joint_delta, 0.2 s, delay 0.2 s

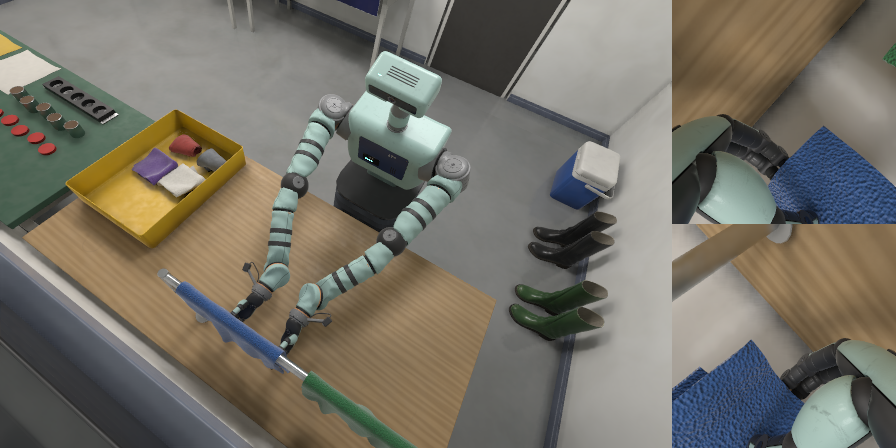R joints 91 12 -101 26 2 -40 -45, 835 -88 928, 85 -1 53, 53 0 -85, 33, tips 13 17 104, 18 63 105, 4 63 105. L joints 90 11 -90 24 -4 -38 -51, 836 77 933, 85 0 53, -53 1 85, 33, tips 13 -18 104, 18 -63 105, 4 -64 105. Torso joints 177. Base. Camera 898 204 1832, -48 -21 -85, -53 84 10

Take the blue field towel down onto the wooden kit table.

R500500500500500500500472t501517497i499487498m500493499 L500500500500500500500490t500496499i500504499m500504499 B500500500
